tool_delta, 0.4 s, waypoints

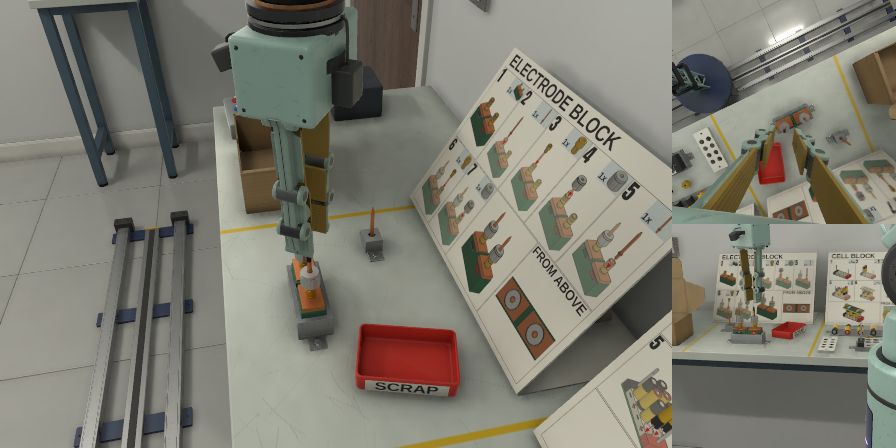R -39 402 504, 0 100 0, 37 0 93, 36. Camera 574, -1 62 78, 100 1 0

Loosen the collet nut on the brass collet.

R501501568500500500500
